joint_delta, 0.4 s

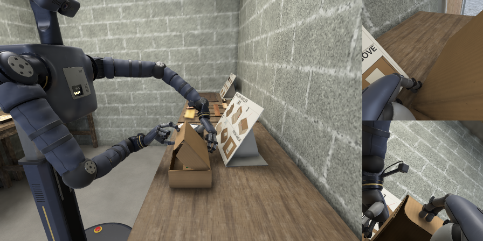R joints 27 5 -88 87 -82 -86 99, 474 88 136, 95 2 -32, 32 1 95, 52, tips 15 17 124, 23 83 124, 6 85 124, -10 41 64, -21 39 58. L joints 86 30 -128 61 -17 39 135, 593 142 67, -38 -29 -88, -73 68 9, 96, tips 15 12 123, 25 -103 125, 6 -106 125, -10 -40 66, -21 -39 60. Torso joints 770. Base. Camera 591 -717 475, -10 95 -31, 99 9 -4

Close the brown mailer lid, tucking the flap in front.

R485509558647673517334482t501513498i500492501m500493500r500500498l500500498 L499500500501499504496500t500500500i501505501m500500500r500500500l501500500 B500500500
